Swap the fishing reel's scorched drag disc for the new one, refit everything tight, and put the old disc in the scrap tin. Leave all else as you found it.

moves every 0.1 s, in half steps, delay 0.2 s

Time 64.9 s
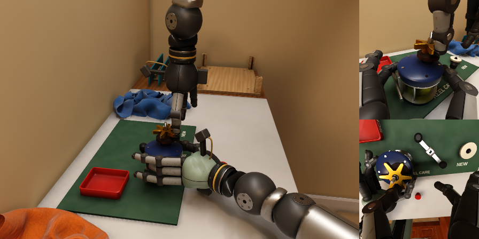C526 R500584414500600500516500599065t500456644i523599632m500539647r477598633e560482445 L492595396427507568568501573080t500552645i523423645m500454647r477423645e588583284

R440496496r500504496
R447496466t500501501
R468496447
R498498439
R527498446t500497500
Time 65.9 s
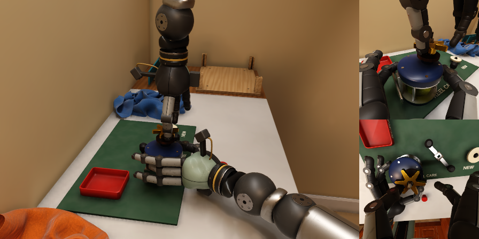C526 R498583407499600500517500599063t500458645i523599632m500539647r477597634e557481442 L492596396427507568568501573080t500552645i523423645m500454647r477423645e588583284

R484498553t500502500
R457498537t500504500
R443496511t500505500r500504496
R441496479t500503500
R456496455t500501500r500504497
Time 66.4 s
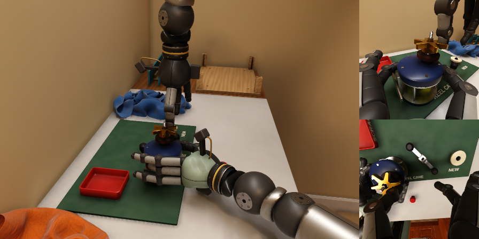C526 R494583418500600500516500599060t500460645i523599632m500539647r477600632e557482442 L492596396427507568568500573080t500552645i523423645m500454647r477423645e588583284

R482496440
R513496439t500498500
R540498452t500496500r500501499
R557498474t500496500
R560498504t500497500
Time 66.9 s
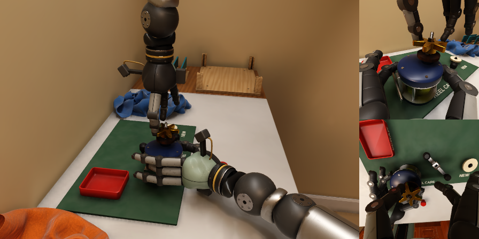C526 R491583406500600500517500599059t500462645i523599632m500539647r477603629e552482437 L492595396427507568568501573080t500552645i523423645m500454647r477423645e588583283

R549498530t500498500
R526498550
R499498553
R470496546t500503500e492496491
R449496524t500504500
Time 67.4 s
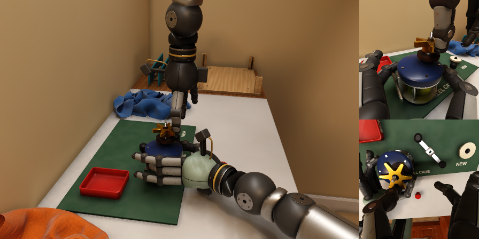C526 R500583414500600500516500599065t500456645i523599632m500539647r477602629e560482446 L492595396427507568568501573080t500552645i523423645m500454647r477423645e588583284

R437496495t500504500
R448496467
R469494446
R494496439
R519498449t500497501
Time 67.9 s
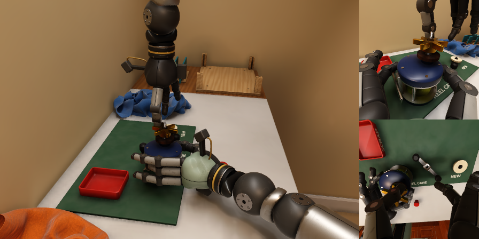C526 R488582413500600500516500599057t500463645i523599632m500539647r477602629e552482437 L492596396427507568568500573080t500552645i523423645m500454647r477423645e588583284

R530498466t500496501
R528498481t500496500
R520498487t500500499i500504497m500497500
R509498480t500500499m500494500
R501498476m500490500
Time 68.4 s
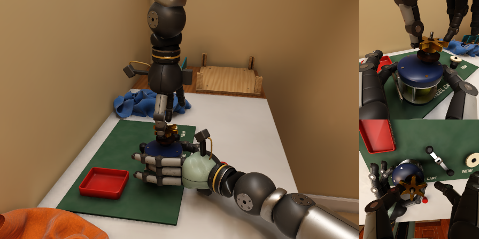C526 R493582405500600500517500599060t500460645i523599632m500538647r477602629e553482437 L492596396427507568568501573080t500552645i523423645m500454647r477423645e588583284

Rm500489499
R501498494m500488500
Rm500488500
Rt500505500i500499501m500495499
Rt500501501i500500499m500499500
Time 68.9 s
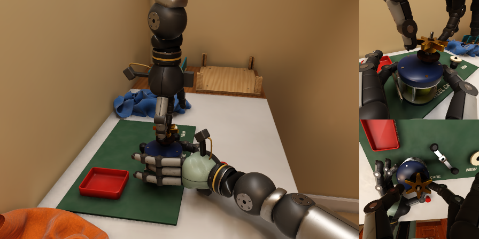C526 R493582402500600500517500599045t500461644i523603629m500524647r477602629e552482436 L492596396427507568568501573080t500552645i523423645m500454647r477423645e588583284

Rt500504501i500500499m500498500
Rt500506500i500501499m500496500
Rt500509500
Rt500511500m500499500
Rt500512500m500501500
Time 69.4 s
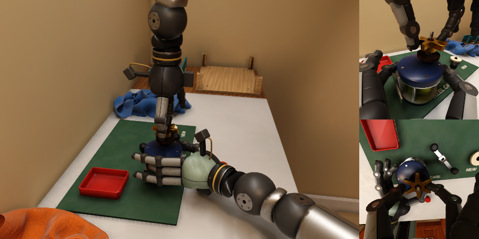C526 R493582402500600500517500599036t500467645i523603628m500520647r477602629e552482436 L492596396427507568568501573080t500552645i523423645m500454647r477423645e588583284

Rt500504500i500499501m500496499
Rt500504498i500495504m500487495r500496503
Rt500505497i500494505m500481493r500494505
Ri500494505m500484494r500494505
Rt500509498i500494505m500484495r500494505
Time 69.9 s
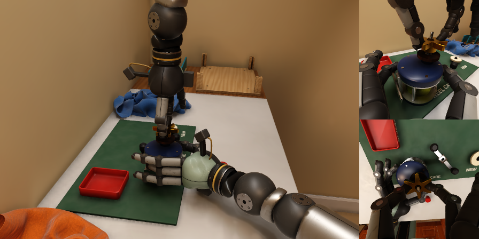C526 R492582402500600500517500599027t500473645i523600632m500518646r477599632e552482436 L492596396427507568568501573080t500552645i523423645m500454647r477423645e588583284

R502496496500488500500t500511497i500494505m500482494r500494505
R501496494500470500500t500513497i500493505m500480493r500493505
R501496494500446500500i500493504m500479492r500493504
R501496494500420500500t500514496i500493504m500477490r500495503
R502494496501418502500t500515495i500493504m500474488r500494503
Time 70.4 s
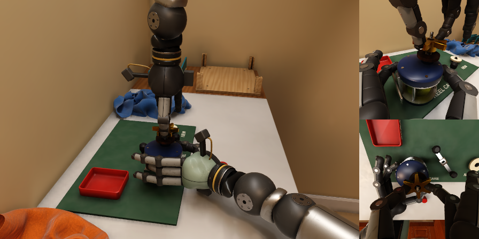C526 R492582402500600500494500600025t500474644i523590639m500518646r477590639e552480435 L492596396427507568568501573080t500552645i523423645m500454647r477423645e588583284

R504490495501438502500t500517494i500493504m500471486r500493504
R504480495500464500500t500519493i500493504m500469484
R502464496i500494503r500494503
R503454498500498500500
R506454498t500515495i500497501m500473487e507472496
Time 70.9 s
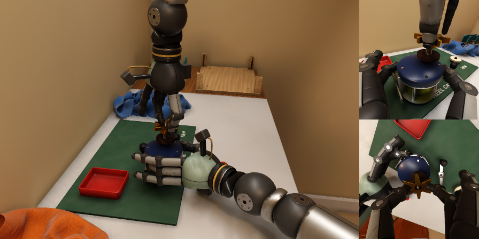C526 R492578401500600500449500586024t500475644i523581644m500517646r477581644e552476434 L492595396427507568568500573080t500552645i523423645m500454647r477423645e588583283

R521466510500504500500t500513496i500498501m500476490r500497501
R542480525500506500500t500506498i500498501m500485494r500497501
R567496544500510500500
R586508559500514500500t500507498m500485495
R596516564500516500500m500486495
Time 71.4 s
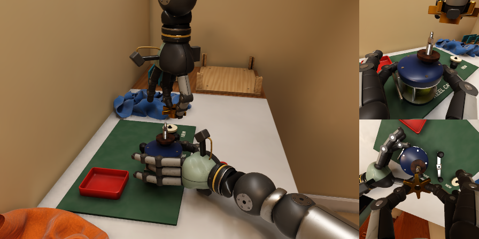C526 R501572407500600500452500588026t500473644i523577646m500517646r477577645e561471442 L492596396427507568568501573080t500552645i523423645m500454647r477423645e588583284

R598520563500516500500
R594526560502516499500
R591534560501516497500
R584554555499514498500
R570574545500510500500
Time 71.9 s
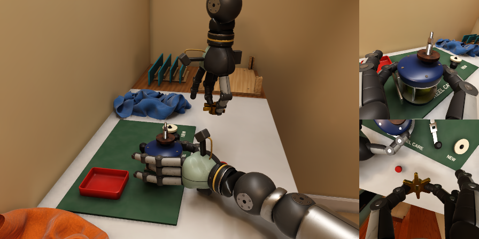C526 R527579425500600500466500594026t500473644i523577646m500517646r477577645e584479461 L492596396427507568568501573080t500552645i523423645m500454647r477423645e588583284

R552588533502508499500e534566523
R532596520e514570515
R517584508500502500500t500509498i500501499r500501500e501558504
R507558503501502502500t500511497m500483493e492532498
R502532499t500513496m500480491
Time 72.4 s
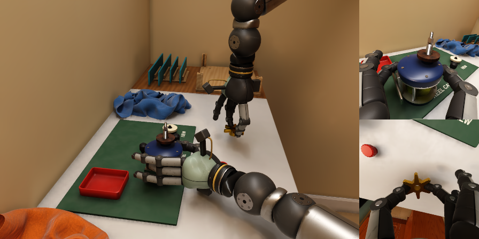C526 R539602433501600500472500596026t500473644i523577646m500517646r477577645e593495467 L492596396427507568568501573080t500552645i523423645m500454647r477423645e588583284

R502520496t500515495m500478490
R503514498t500507498m500489496
R502506499t500499500i500499500m500501500
R501502497
Rt500499500m500501500
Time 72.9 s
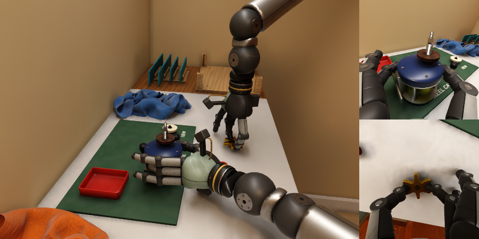C526 R539609433500600500473500596026t500473644i523577645m500517646r477578645e591497467 L492596396427507568568501573080t500552645i523423645m500454647r477423645e588583284

Rt500499500m500501500
Rt500498500m500502500
Rt500494500i500504499m500506500r500503499
Rt500489500i500511495m500514500r500514492
Rt500489501i500518490m500515500r500514492
Rt500495500i500514492m500508500r500514492
R503496498t500500501i500513491r500513491
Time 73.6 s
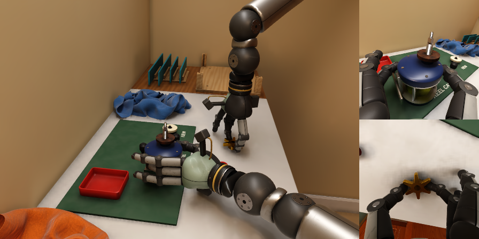C526 R539609433500600500473500596047t500464645i523586641m500529646r477588640e591497467 L492596396427507568568501573080t500552645i523423645m500454647r477423645e588583284

R503482498t500503500i500510493m500499500r500510492
R502464499t500499500i500508494m500503500r500507494
R499440496t500499500
R495418492t500499500
R479402483t500501500r500504496
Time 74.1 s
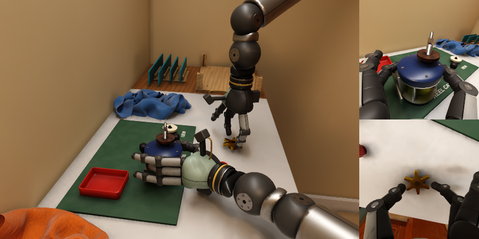C526 R539602433500600500473500596053t500463645i523602630m500534646r477599632e594495468 L492596396427507568568501573080t500552645i523423645m500454647r477423645e588583284

R461398470e470456486
R439412454i500501499e439452473
R421434442r500502498e412444453
R409460433e401448440
R401476429e396464429
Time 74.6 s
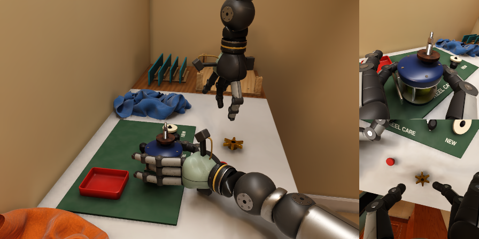C526 R526579424500600500473500596054t500463645i523602630m500535646r477599633e583484462 L492596396427507568568501573080t500552645i523423645m500454647r477423645e588583284

R404486429e404482426
R405488431r500502498
R412496435498500501500
R425506444
R455518465r500503498
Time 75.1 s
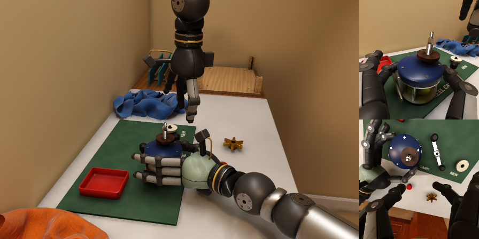C526 R499575406500600500473500596054t500463645i523601630m500535646r477597634e558478442 L492596396427507568568501573080t500552645i523423645m500454647r477423645e588583284

R483528485
R499536498r500504497
R503538501t500501500m500499500r500505496
R503536498t500505500m500495500
R501530497
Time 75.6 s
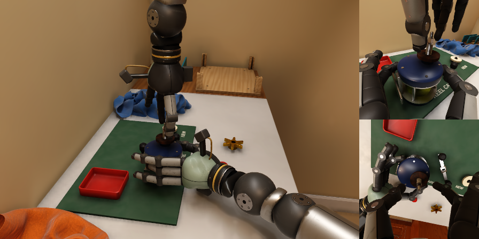C526 R492583401500600500473500596054t500463645i523601630m500535646r477600631e551483436 L492596396427507568568501573080t500552645i523423645m500454647r477423645e588583284

R502518499t500505500m500495500
R503504498t500505500m500495500
Rt500505500m500495500
Rt500501500m500499500
Rt500505499i500500499m500492498r500498501
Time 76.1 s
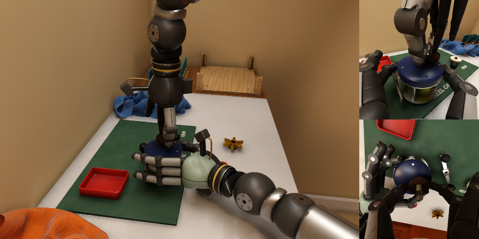C526 R492588401500600500473500596041t500469645i523601630m500529647r477603629e551486436 L492596396427507568568501573080t500552645i523423645m500454647r477423645e588583284

Rt500510498i500497502m500485496r500495504
Rt500513496i500494505m500480494r500494505
R502486499i500494505r500494505
R502472499t500514496i500495503m500481494r500494505
R502460496i500496503m500480494r500493505
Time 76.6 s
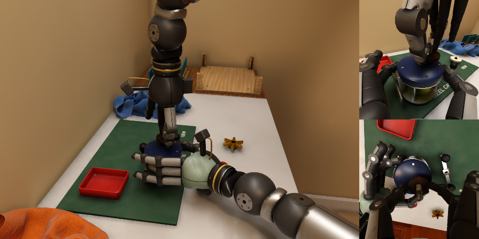C526 R492587402500600500473500596038t500471645i523594637m500527646r477597634e551485436 L492596396427507568568501573080t500552645i523423645m500454647r477423645e588583284

R502454496r500493504
R503454498i500495503r500493504
R502456499i500498501r500493504
R497468514500502500500r500493504
R488480536500508500500i500498501r500493504
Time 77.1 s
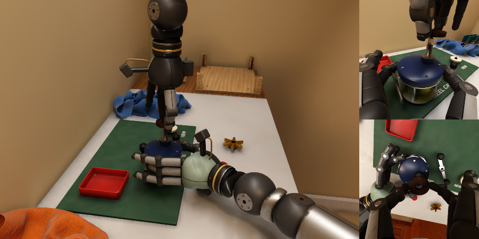C526 R492576402500600500473500596037t500471645i523587641m500527646r477587640e553479437 L492596396427507568568501573080t500552645i523423645m500454647r477423645e588583284

R479496566502514499500i500496502r500493504
R470510589500518500500
R467526600500522500500i500496502
R467540600500522500500i500496502
R471562583501518502500
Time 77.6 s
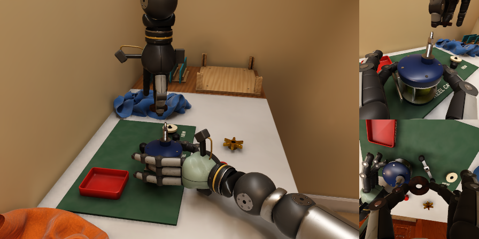C526 R486577421500600499487501599037t500471645i523584642m500527646r477579645e554482439 L492596396427507568568501573080t500552645i523423645m500454647r477423645e588583284

R478582565501514502500i500496502
R487594542503510501500
R492596524
R498576508501502502500
R502546499
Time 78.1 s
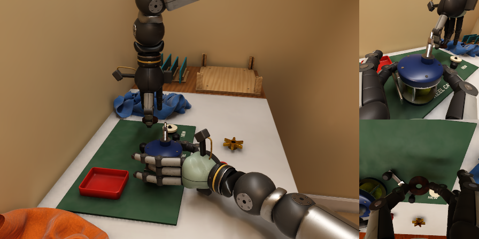C526 R480600438501600500498500600037t500471645i523579645m500527646r477578645e548497434 L492596396427507568568501573080t500552645i523423645m500454647r477423645e588583284

R503528498
R503520498t500511498i500499500m500484496
R502512496t500504499m500494499
Rt500499500i500501500m500501500
R502500496i500501500
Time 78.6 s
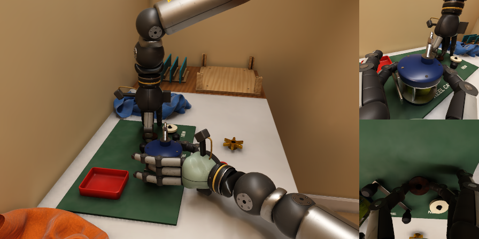C526 R480609438500600500499500600038t500471645i523578645m500527646r477578645e547502433 L492596396427507568568501573080t500552645i523423645m500454647r477423645e588583284

Rt500499500m500501500
Rt500499500m500501500
Rt500497500m500503500
Rt500493500i500506496m500507500r500507496
Rt500492500i500513493m500509500r500514492
Rt500492500i500514492m500509501r500514492
Rt500493500i500513491m500508501r500513491
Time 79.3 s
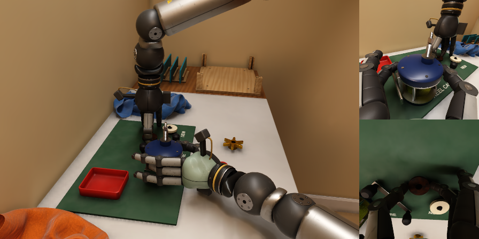C526 R480609438500600500499500600046t500467645i523582643m500531646r477581644e547503433 L492596396427507568568501573080t500552645i523423645m500454647r477423645e588583284

R503492498t500496500m500507501r500512491
R502478499t500501500i500504496r500510492
R502460499500502500500i500505496m500501500
R506444498500508500500t500503500m500497500
R515438505500524500500m500496500
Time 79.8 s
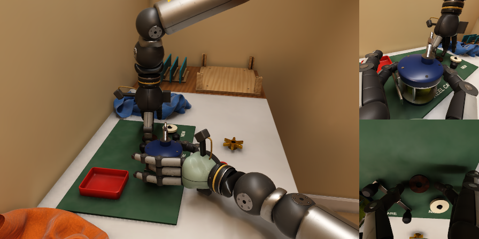C526 R479606438500600500499500600061t500461645i523593637m500539647r477600631e548500434 L492596396427507568568501573080t500552645i523423645m500454647r477423645e588583284

R525442517500556500500r500501499
R536456526499584498500i500504497
R542474532499600498500
R543488534500606500500i500504497e536502541
R542498532500606500500i500504496
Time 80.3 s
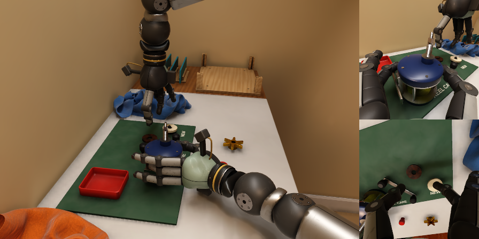C526 R485593443500600500546500589055t500463645i523598633m500536647r477602629e556495444 L492596396427507568568501573080t500552645i523423645m500454647r477423645e588583284

R536504526499590498500
R525514517499560498500i500503497
R514514507500534500500
R507506500
R503500498
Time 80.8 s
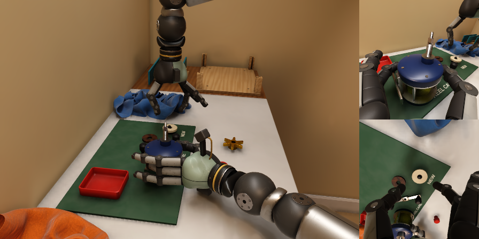C526 R494594450500600500595500530055t500463645i523600632m500536647r477602629e563498451 L492596396427507568568501573080t500552645i523423645m500454647r477423645e588583284

Ri500504496
R502498496500500500500
R502498496500506500500
R501502494500516500500
R502510492500526500500
R501520490500534500500
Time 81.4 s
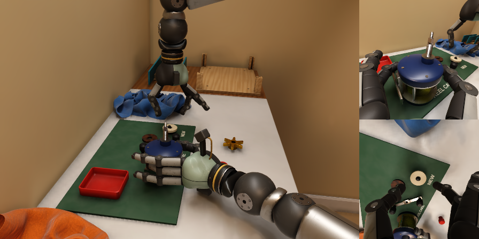C526 R494595450500600500597500524055t500463645i523600631m500536647r477602629e563498451 L492596396427507568568501573080t500552645i523423645m500454647r477423645e588583284

R502528492500532500500
R501534494
R502536496500504500500t500502500i500502498m500497500
R503530498t500506500m500494500
R503522498t500509500m500495500
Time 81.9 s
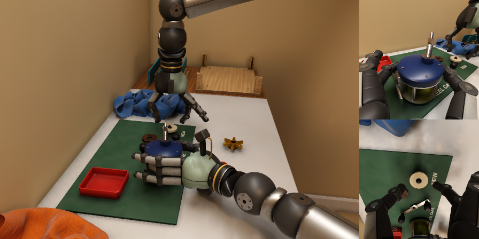C526 R494603449500600500600500502055t500463645i523600631m500535647r477602629e562504450 L492596396427507568568501573080t500552645i523423645m500454647r477423645e588583284

R502510499501500502500t500505500i500503497m500495500
Rt500505500m500495500
Rt500504500m500495500
Ri500503497m500494499r500499501
R502496496t500508498i500501499m500488496r500496504
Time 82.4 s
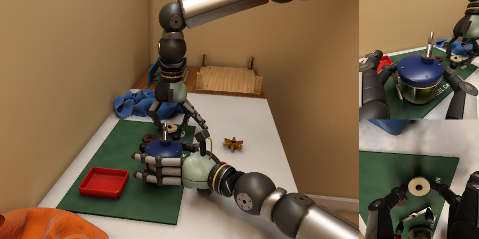C526 R494607449500600500600500501040t500470645i523599632m500528647r477602629e562505449 L492596396427507568568501573080t500552645i523423645m500454647r477423645e588583284

Rt500513497i500497502m500481494r500494505
R502492496t500513496i500495504r500494505
R503480498t500514496i500495504m500481494r500494505
R503468498i500497502r500494505
R502456496i500498502r500493505
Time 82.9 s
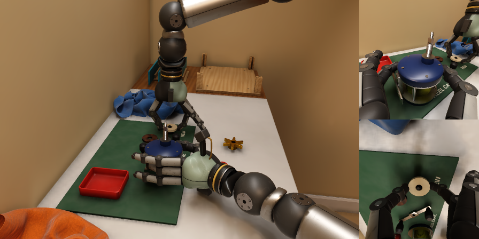C526 R494605449500600500600500501037t500472645i523592638m500527646r477596635e562504450 L492596396427507568568501573080t500552645i523423645m500454647r477423645e588583284

R503440493500498500500i500498501e501466504
R500416486500490500500e500440500
R501398473500480500500r500496503e499426496
R502402451500464500500i500501499r500495503e494428487
R501420428502446499500e489436479
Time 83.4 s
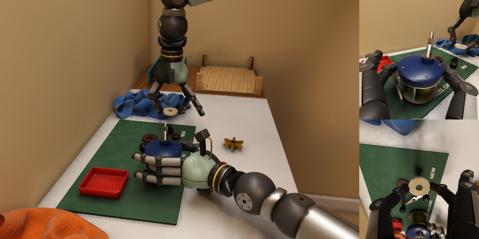C526 R494587446500600500600501509037t500472645i523586642m500527646r477589640e564492451 L492596396427507568568501573080t500552645i523423645m500454647r477423645e588583284

R499446407502428499500r500499500e481450472
R498466391500416500500r500499500
R497480382500410500500r500498501
R497486385500412500500r500496502
R499494396500418500500
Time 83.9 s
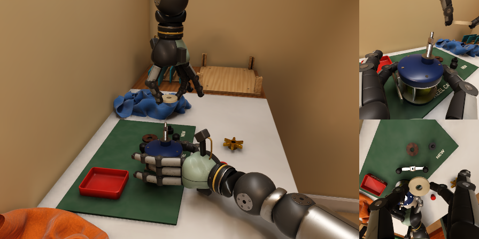C526 R493573421500600500571500570037t500472645i523583643m500527646r477584642e560479444 L492596396427507568568501573080t500552645i523423645m500454647r477423645e588583284

R501502413500432500500
R502510444500456500500r500498501 Lt500460493m500557479
R502512470500478500500
R501506487500492500500
hold
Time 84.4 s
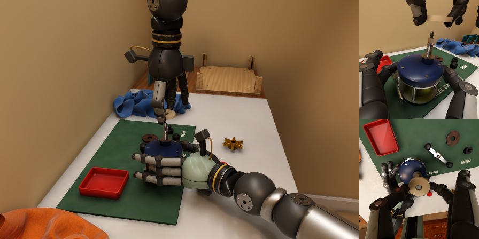C526 R492575402500600500525500597037t500472645i523583643m500527646r477581644e553477436 L492596396427507568568501573080t500552645i523423645m500454647r477423645e588583284

hold
R503502498
R503510498498500501500
R502518499
R501524497
